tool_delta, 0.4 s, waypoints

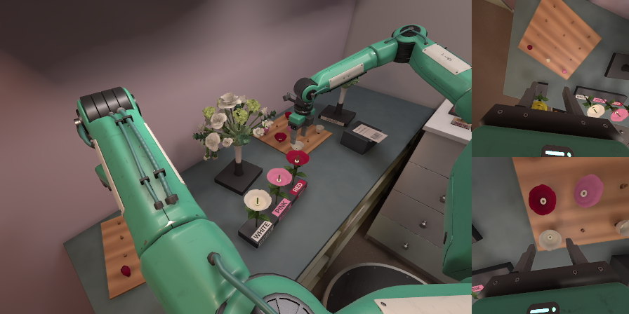R 240 608 820, 0 100 0, 71 0 70, 63. L -204 403 339, 0 100 1, 61 -1 79, 53. Base. Camera 687, -2 65 76, 100 3 0

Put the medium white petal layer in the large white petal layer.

R500500506500500500500 L500500500 B500500500
